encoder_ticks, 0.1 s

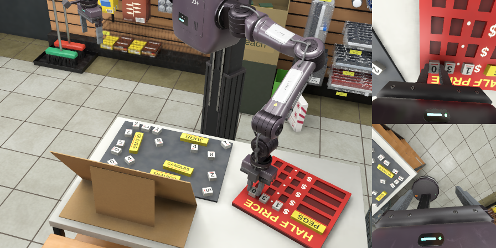R joints -39 143 52 107 -77 36 150, 463 -201 331, 0 0 -100, 0 -100 0, 110. L joints 76 94 -103 84 -63 3 94, 317 599 40, 0 0 -100, -23 97 0, 25. Torso joints 775. Base. Camera 1156 1171 1084, -52 -59 -62, -77 63 5
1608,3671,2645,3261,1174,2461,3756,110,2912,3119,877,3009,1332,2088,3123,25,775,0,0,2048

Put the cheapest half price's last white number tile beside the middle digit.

1608,3671,2645,3261,1174,2461,3756,110,2906,3114,872,3006,1342,2089,3125,15,775,0,0,2048
